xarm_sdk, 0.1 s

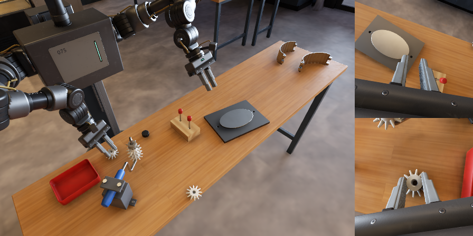R 467 -107 26, 52 21 -83, 36 -93 0, 29. L 601 318 206, 62 7 -78, 10 -99 0, 22. Camera 1062 -208 747, -55 42 -72, 64 77 -5
right.set_servo_cartesian([466.6, -107.0, 25.8, 180.0, -34.3, 21.4])
right.set_gripper_position(222)
left.set_servo_cartesian([600.7, 318.4, 206.0, -179.7, -38.6, 5.8])
left.set_gripper_position(167)

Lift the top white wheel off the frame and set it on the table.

right.set_servo_cartesian([466.7, -107.0, 25.6, 180.0, -34.3, 21.4])
right.set_gripper_position(361)
left.set_servo_cartesian([600.6, 318.5, 206.0, -179.7, -38.6, 5.8])
